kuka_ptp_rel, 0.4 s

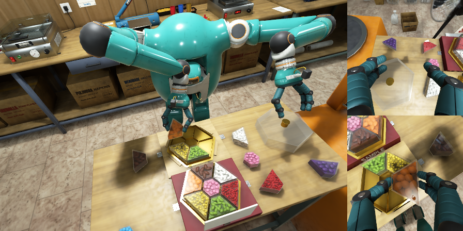R joints 128 42 -107 136 -107 78 51, 379 -92 105, 50 -18 -85, -33 -95 1, 50, tips 0 -34 145, 12 33 147, -12 33 146. L joints 52 92 -23 139 -115 85 -16, 445 321 199, 64 12 -76, 18 -98 0, 79, tips 0 49 145, 12 -48 146, -12 -48 146. Torso joints 467. Camera 858 -94 683, -69 0 -72, 9 99 -9

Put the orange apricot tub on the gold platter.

R: PTP_REL {A1 -4.53, A2 -1.82, A3 -2.52, A4 -2.14, A5 -5.97, A6 -0.72, A7 1.38}
R: GRIP(35.1)
L: PTP_REL {A1 -0.07, A2 0.08, A3 0.06, A4 0.03, A5 0.03, A6 -0.06, A7 0.01}
L: GRIP(79.8)
